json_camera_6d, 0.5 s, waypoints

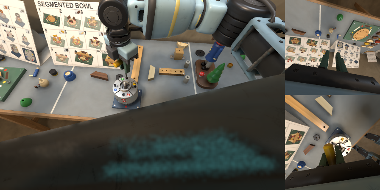R -68 -104 483, 0 50 87, 70 62 -36, 18. L -476 -97 318, -14 -7 99, -98 -14 -14, 21. Base. Head -15 60. Camera 542, 0 -50 -87
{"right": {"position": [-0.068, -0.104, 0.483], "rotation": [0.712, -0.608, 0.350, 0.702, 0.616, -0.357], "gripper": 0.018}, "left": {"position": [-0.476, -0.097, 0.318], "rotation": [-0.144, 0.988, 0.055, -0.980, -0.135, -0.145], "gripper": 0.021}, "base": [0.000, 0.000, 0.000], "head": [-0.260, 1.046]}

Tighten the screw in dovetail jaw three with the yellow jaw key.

{"right": {"position": [-0.068, -0.104, 0.483], "rotation": [0.951, 0.267, -0.159, -0.310, 0.822, -0.478], "gripper": 0.000}, "left": {"position": [-0.476, -0.097, 0.318], "rotation": [-0.144, 0.988, 0.055, -0.980, -0.135, -0.145], "gripper": 0.021}, "base": [0.000, 0.000, 0.000], "head": [-0.260, 1.046]}
